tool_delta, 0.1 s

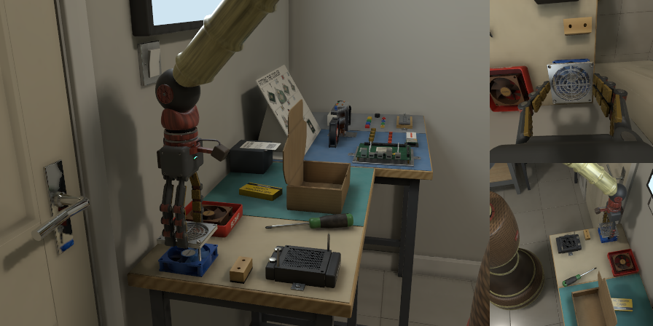R -128 427 921, 0 100 1, -31 1 -95, 91. Camera 506, -1 30 95, 100 3 0

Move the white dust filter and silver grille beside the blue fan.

R500501505500500500494
